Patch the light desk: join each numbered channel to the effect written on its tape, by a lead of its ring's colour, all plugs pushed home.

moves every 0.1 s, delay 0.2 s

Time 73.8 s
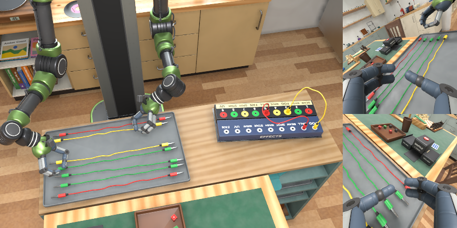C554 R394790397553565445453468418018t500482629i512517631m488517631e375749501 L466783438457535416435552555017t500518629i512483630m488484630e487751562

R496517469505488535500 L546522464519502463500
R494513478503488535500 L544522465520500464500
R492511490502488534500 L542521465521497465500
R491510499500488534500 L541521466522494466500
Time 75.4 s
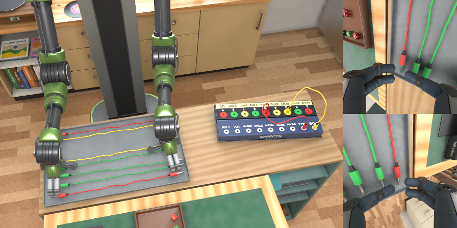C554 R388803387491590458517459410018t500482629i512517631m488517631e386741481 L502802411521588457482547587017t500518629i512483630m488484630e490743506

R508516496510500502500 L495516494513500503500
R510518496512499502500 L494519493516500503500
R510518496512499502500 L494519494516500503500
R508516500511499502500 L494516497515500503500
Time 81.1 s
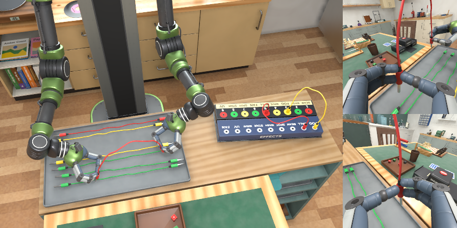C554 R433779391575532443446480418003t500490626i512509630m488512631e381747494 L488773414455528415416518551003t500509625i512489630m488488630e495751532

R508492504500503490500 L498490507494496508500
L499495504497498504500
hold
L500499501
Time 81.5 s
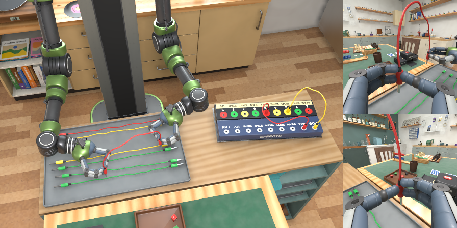C554 R439774393576515437437493423003t500490626i512509630m488512631e382749500 L487766418460510409409507541003t500509625i512489630m488488630e492752541

hold
R500499501
hold
hold
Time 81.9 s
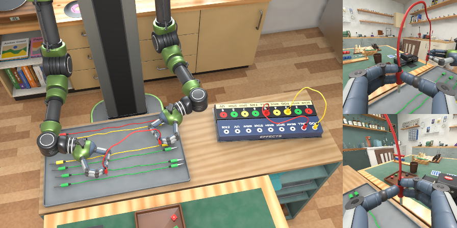C554 R439773393576514437437494423003t500490626i512509630m488512631e382749500 L487766418460509409409507540003t500509625i512489630m488488630e491752541

hold
hold
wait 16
B500504503
B501512508
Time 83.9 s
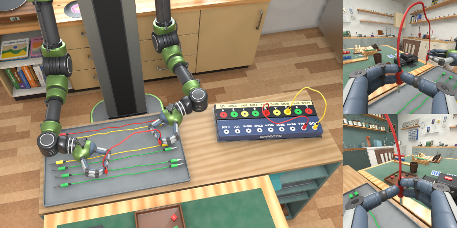C554 R439773393576514437437494423003t500490626i512509630m488512631e382749500 L487766418460509409409507540003t500509625i512489630m488488630e491752541

B502522516
B503532523
B504541530
B504549535
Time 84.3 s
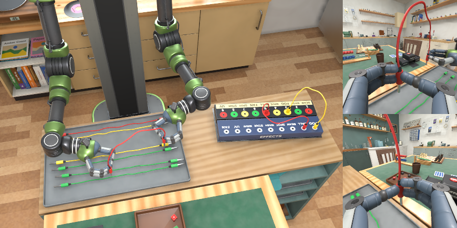C554 R446773394578514438438494421003t500490626i512509630m488512631e387749499 L493766420463509408408507538003t500509625i512489630m488488630e496752543

B504556540
B504562545
B504567549
B504570551
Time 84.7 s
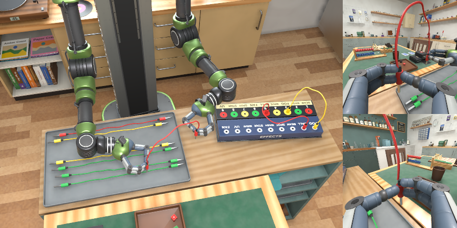C554 R482774398583514446447494416003t500490626i512509630m488512631e412749498 L526766429472509405405507529003t500509625i512489630m488488630e516752552

B504573553
B504573553
B504572553
L499499501 B504569550
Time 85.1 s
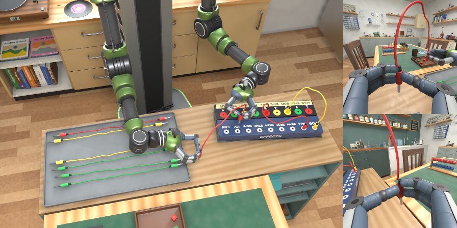C554 R532773412590514459459494409003t500490626i512509630m488512631e449749500 L571766448486509401401507515003t500509625i512489630m488488630e544752569

B504566548
B504560544
B504554540
B504546534
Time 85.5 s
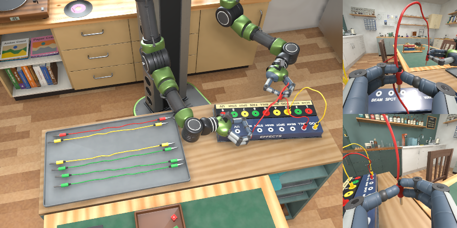C554 R581773433595514472473494404003t500490626i512509630m488512631e485749508 L614766475500509400400506501003t500509625i512489630m488488630e569752590

B503538528
B502529521
B502519514
B501509507
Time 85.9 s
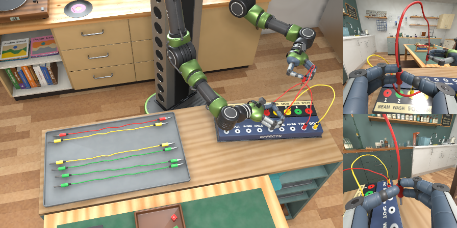C554 R613773452597514482483494402003t500490626i512509630m488512631e510749516 L641766497510508401401506490003t500509625i512489630m488488630e585752606

hold
hold
hold
hold
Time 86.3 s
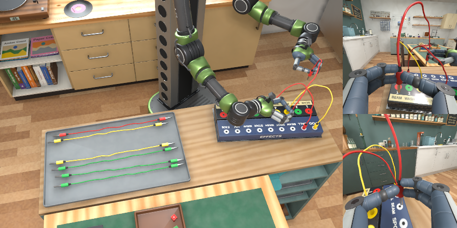C554 R620773457598514485485494401003t500490626i512509630m488512631e516749519 L648766503513509401401506488003t500509625i512489630m488488630e588752611

hold
hold
hold
hold
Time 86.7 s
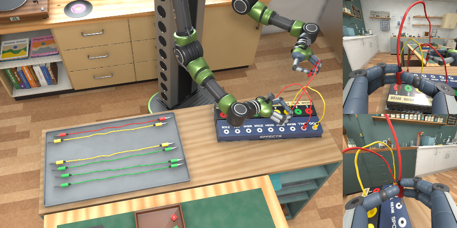C554 R620773457598514485485494401003t500490626i512509630m488512631e516749519 L647766502513509401401507488003t500509625i512489630m488488630e588752611

hold
hold
hold
hold
